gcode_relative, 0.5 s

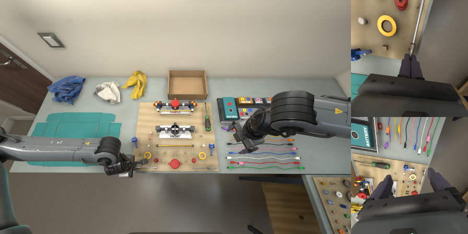R 354 -262 223, 0 0 -100, -94 -33 0, 94. L 255 219 50, 0 0 -100, -100 0 0, 6. Base. Head 0 66. Camera 219 0 768, 41 0 -91, 0 -100 0

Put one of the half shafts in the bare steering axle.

T2 G91 G1 X81.3 Y16.3 Z35.6 A0.0 B0.0 C0.0 S0.5
